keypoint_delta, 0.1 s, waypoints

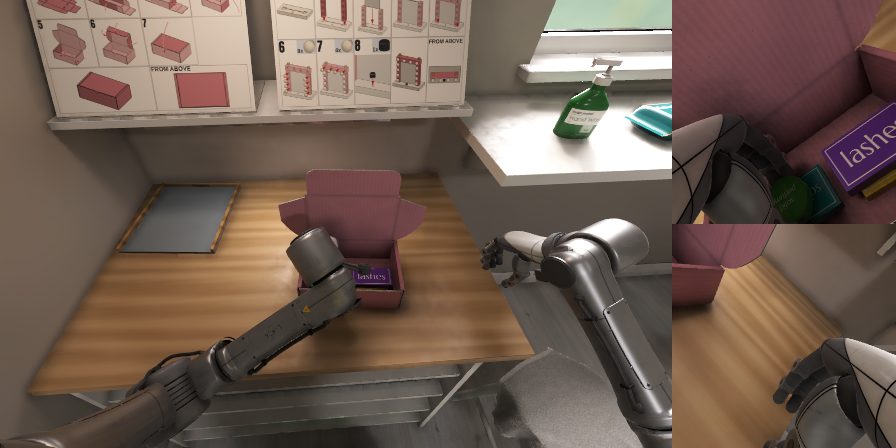R 369 552 395, 0 100 0, -31 0 95, 36, tips 14 25 134, 25 77 135, 7 77 135, -11 77 132. L -17 582 415, 0 100 0, -3 0 -100, 43, tips 13 -19 134, 25 -78 135, 7 -79 136, -11 -73 131. Base. Head 2 45. Camera 1373, 0 71 71, 100 0 0

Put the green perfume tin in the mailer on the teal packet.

R500500500501500496498500505t500500500i500501500m500501500r500500500 L500501500501499514500499486t500491498i500505499m500504499 B500500500 E501500
